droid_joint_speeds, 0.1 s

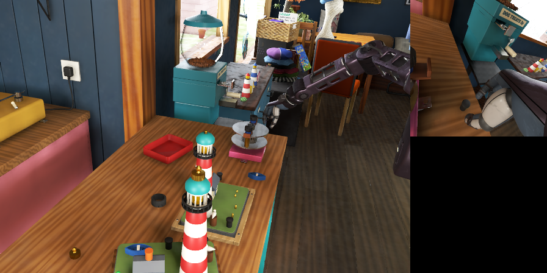R joints 97 55 -140 69 74 -17 74, 590 -415 66, 12 21 -97, 87 -50 0, 18, tips 12 18 105, 12 61 105, 6 36 62, -8 34 55, -18 33 50. Torso joints 738. Base. Camera 129 882 652, 45 -78 -44, -85 -52 5

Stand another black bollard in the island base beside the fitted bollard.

[-0.64, -0.09, 0.72, -0.53, 0.45, -0.06, -0.76, 0.77, 0.000, 0.000, 0.000, 0.000, 0.000, 0.000, 0.000, 0.000, 0.000, 0.000, 0.000, 0.000, 0.000, 0.000, 0.000, -0.002, 0.000, 0.000, 0.00]
